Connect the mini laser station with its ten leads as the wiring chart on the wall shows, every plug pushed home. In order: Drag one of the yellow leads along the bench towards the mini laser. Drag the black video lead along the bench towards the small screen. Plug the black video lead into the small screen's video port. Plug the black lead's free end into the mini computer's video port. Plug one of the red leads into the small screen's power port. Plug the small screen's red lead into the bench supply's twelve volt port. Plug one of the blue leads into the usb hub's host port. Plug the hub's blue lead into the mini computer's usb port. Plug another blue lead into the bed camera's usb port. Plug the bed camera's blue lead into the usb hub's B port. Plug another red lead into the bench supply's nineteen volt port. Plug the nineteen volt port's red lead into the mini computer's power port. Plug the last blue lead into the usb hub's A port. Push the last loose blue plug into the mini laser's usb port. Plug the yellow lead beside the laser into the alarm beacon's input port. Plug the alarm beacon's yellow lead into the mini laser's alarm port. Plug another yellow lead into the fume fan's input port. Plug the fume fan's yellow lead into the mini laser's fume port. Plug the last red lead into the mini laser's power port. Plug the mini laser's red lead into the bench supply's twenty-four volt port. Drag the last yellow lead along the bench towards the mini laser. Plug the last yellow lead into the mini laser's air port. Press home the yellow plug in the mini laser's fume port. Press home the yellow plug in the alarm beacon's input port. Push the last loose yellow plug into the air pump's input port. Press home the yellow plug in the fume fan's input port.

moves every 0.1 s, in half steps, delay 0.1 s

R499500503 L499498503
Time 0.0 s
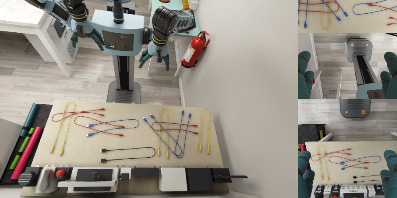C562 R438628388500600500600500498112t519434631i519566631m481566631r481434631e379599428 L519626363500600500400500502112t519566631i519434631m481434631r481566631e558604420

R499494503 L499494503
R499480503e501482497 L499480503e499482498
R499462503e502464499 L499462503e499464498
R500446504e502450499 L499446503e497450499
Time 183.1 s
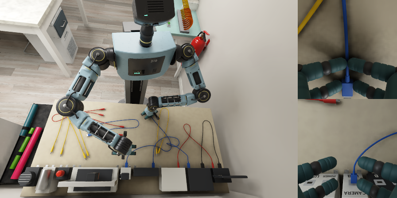C562 R488722275500600501600500499026t519479609i519521609m481521609r481479609e424658316 L529750344500600500417500444000t519507608i519492608m481485608r481516608e602676355

L504508503t500495501i500504501
Lt500498499i500503498m500503499r500497499
Lt500494494i500510492m500511493r500489493
Lt500490491i500516486m500517488r500483488
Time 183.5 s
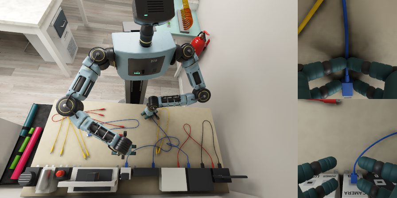C562 R488722275500600501600500499026t519479609i519521609m481521609r481479609e424658316 L529750344501600500417500444000t519506609i519492609m481485608r481515608e602676355

L502506504t500489491i500517485m500517487r500483487
hold
L501504502i500516487
hold
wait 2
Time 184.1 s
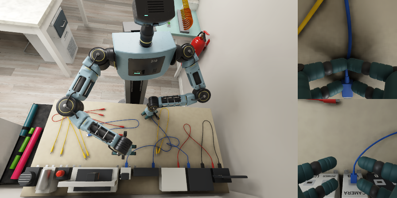C562 R488722275500600501600500499026t519479609i519521609m481521609r481479609e424658316 L530750345500600500417500444000t519505607i519494607m481487607r481513607e602676355

L501466502
L501434502500496500500
L501418502500478500500
L501426502500456500500
L504428500501436502500
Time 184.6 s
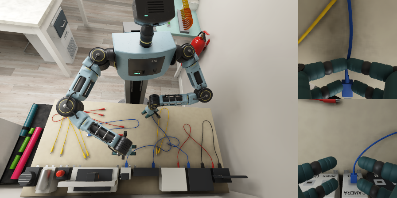C562 R488722275500600501600500499026t519479609i519521609m481521609r481479609e424658316 L530740345500600500422500438000t519505608i519494608m481487607r481513607e605673355

L508426498501424502500
L522430489502416499500i500516486
L537440480502414499500
L553456472502412499500
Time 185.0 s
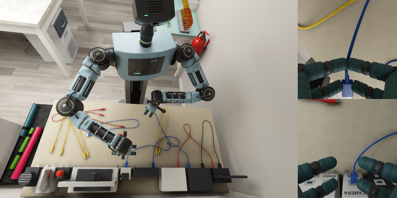C562 R488722275500600501600500499026t519479609i519521609m481521609r481479609e424658316 L532728343499600500457500410000t519505608i519494608m481487607r481513607e608671357

L564472467500414500500
L570488461500414500500
L572496460500414500500
L571500459500414500500
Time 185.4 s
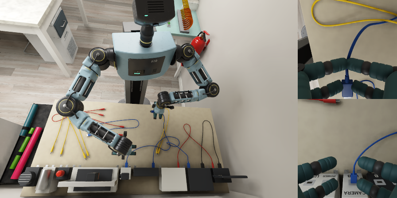C562 R488722275500600501600500499026t519479609i519521609m481521609r481479609e424658316 L541723338498600500501500400000t519505608i519494608m481487607r481513607e614670362

L570502461500414500500
L569502459500414500500
L569504459500414500500
L569502459499414498500
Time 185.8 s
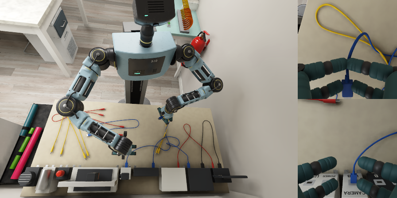C562 R488722275500600501600500499026t519479609i519521609m481521609r481479609e424658316 L553723331498600500552501415000t519505608i519494608m481487607r481513607e621668369

L570502461499416498500
L570502461497416499500
L568504462497416499500
L567502460497414499500
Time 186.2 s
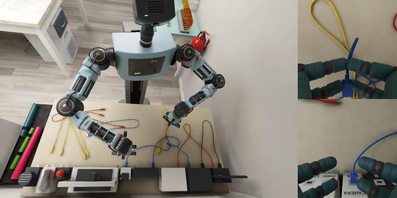C562 R488722275500600501600500499026t519479609i519521609m481521609r481479609e424658316 L567724322498600498591501458000t519505608i519494608m481487607r481513607e625666376

L569502459500414500500
L569502459500416500500
L568502462499418498500
L559502467497426499500
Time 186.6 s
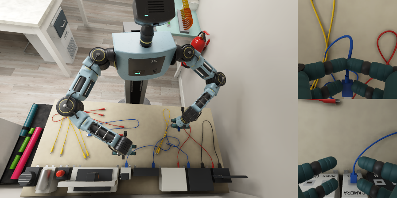C562 R488722275500600501600500499026t519479609i519521609m481521609r481479609e424658316 L578725316499600498600501502000t519505608i519494608m481487607r481513607e626665377

L549502472497438499500
L530500483499462498500
L514498493499482498500
hold
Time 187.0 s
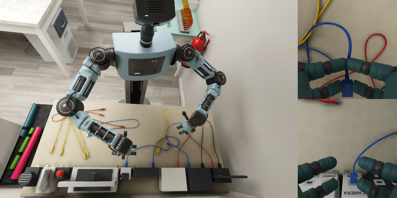C562 R488722275500600501600500499026t519479609i519521609m481521609r481479609e424658316 L587725311500600498592501540000t519505608i519494608m481487607r481513607e626665378

hold
hold
hold
B500500499
B501496492
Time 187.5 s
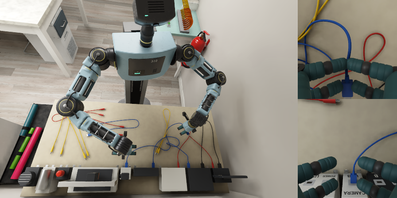C562 R488722275500600501600500499026t519479609i519521609m481521609r481479609e424658316 L588725310501600497591500542000t519505608i519494608m481487607r481513607e626665378

B503489478
B506482462
B507475448
B508470438
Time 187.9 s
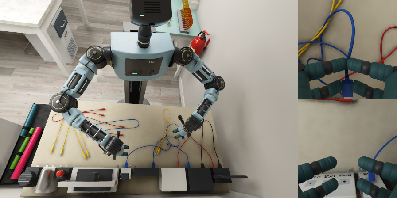C562 R473722274499600501600501491026t519479609i519521609m481521609r481479609e415658319 L576725301500600497594501535000t519505608i519494608m481487607r481513607e620665368

L495498503 B509467432
B509466430
B508466432
B508469438
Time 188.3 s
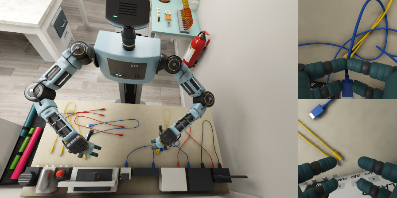C562 R433723277500600501596500471026t519479609i519521609m481521609r481479609e387658333 L538725283500600497599500515000t519505608i519494608m481487607r481513607e598665341

B507474447
B505481459
B503488474
hold
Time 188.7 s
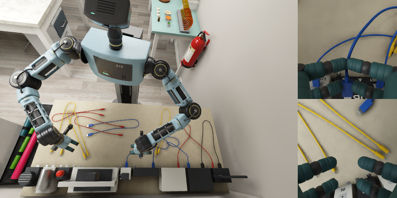C562 R404723285501600501590500457026t519479609i519521609m481521609r481479609e366658348 L510725275500600497600500500000t519505608i519494608m481487607r481513607e575665322

hold
hold
hold
hold
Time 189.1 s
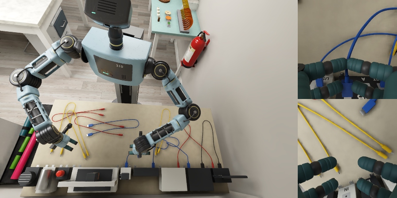C562 R405722285500600501590500457026t519479609i519521609m481521609r481479609e364658350 L510725275499600497600500500000t519505608i519494608m481487607r481513607e573665320

hold
hold
hold
hold
